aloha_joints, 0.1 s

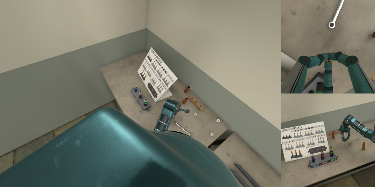R joints -24 1 119 -16 -83 -158, 413 117 99, 0 1 -100, -100 2 0, 4, tips 0 -9 152, 9 5 152, -11 6 152. Torso joints 787. Base. Camera 76 52 817, 34 40 -85, 76 -65 0
[-0.419, 0.020, 2.071, -0.273, -1.444, -2.760, 0.03, 0.000, -0.009, 0.152, 0.009, 0.005, 0.152, -0.011, 0.006, 0.152, 0.787, 0.000, 0.000, 0.000]

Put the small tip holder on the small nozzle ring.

[-0.501, 0.098, 2.055, -0.268, -1.504, -2.781, 0.00, 0.000, -0.002, 0.148, -0.001, 0.002, 0.147, 0.000, -0.001, 0.145, 0.787, 0.000, 0.000, 0.000]
